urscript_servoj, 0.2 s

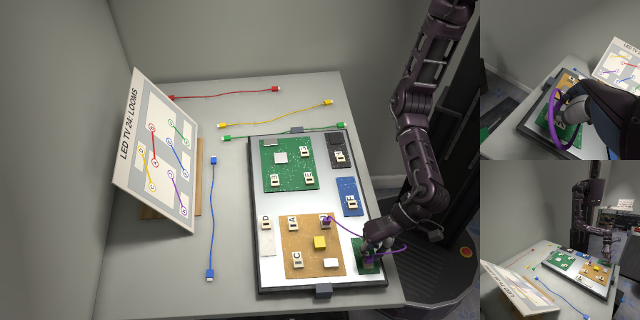R joints 11 6 -33 83 -32 -73 97, 495 -100 85, 28 10 -95, 58 -81 9, 1, tips 14 35 104, 13 60 105, 5 37 53, -8 36 47, -18 35 43. Torso joints 881. Base. Camera 1019 -71 1040, -50 -38 -78, -55 83 -6
servoj([0.1975, 0.0995, -0.5712, 1.4445, -0.5562, -1.2795, 1.6951])
rq_move(252)
set_thumb([0.014, 0.035, 0.104])
set_index([0.013, 0.060, 0.105])
set_middle([0.005, 0.037, 0.053])
set_ring([-0.008, 0.036, 0.047])
set_little([-0.018, 0.035, 0.043])
set_torso([0.881])
set_base([0.000, 0.000, 0.0000])

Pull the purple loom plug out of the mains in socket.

servoj([0.1985, 0.0980, -0.5718, 1.4392, -0.5558, -1.2830, 1.6913])
rq_move(254)
set_thumb([0.015, 0.051, 0.098])
set_index([0.015, 0.043, 0.101])
